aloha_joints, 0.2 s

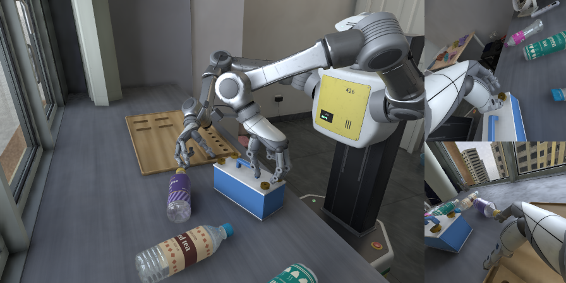R joints 85 61 -105 99 30 7 127, 702 -76 41, -17 79 -58, 98 20 -1, 104, tips 9 -9 133, 26 110 136, 7 112 135, -11 44 71. L joints 121 38 -122 80 125 -102 165, 665 228 135, 0 1 -100, 50 -87 0, 28, tips 15 -29 134, 26 -73 135, 7 -72 136, -11 -43 71. Torso joints 481. Base. Camera 1076 702 521, -43 -79 -43, -88 48 0
[2.120, 0.659, -2.122, 1.390, 2.184, -1.779, 2.877, 0.27, 0.015, -0.029, 0.134, 0.026, -0.073, 0.135, 0.007, -0.072, 0.136, -0.011, -0.043, 0.071, 1.490, 1.072, -1.831, 1.727, 0.532, 0.124, 2.220, 1.00, 0.009, -0.009, 0.133, 0.026, 0.110, 0.136, 0.007, 0.112, 0.135, -0.011, 0.044, 0.071, 0.481, 0.000, 0.000, 0.000]

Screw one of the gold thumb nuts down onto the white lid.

[2.121, 0.659, -2.122, 1.390, 2.184, -1.780, 2.877, 0.27, 0.015, -0.029, 0.134, 0.026, -0.073, 0.135, 0.007, -0.073, 0.136, -0.011, -0.043, 0.071, 1.441, 1.017, -1.737, 1.759, 0.529, 0.026, 2.206, 1.00, 0.008, -0.009, 0.133, 0.026, 0.112, 0.136, 0.007, 0.112, 0.135, -0.011, 0.044, 0.071, 0.481, 0.000, 0.000, 0.000]
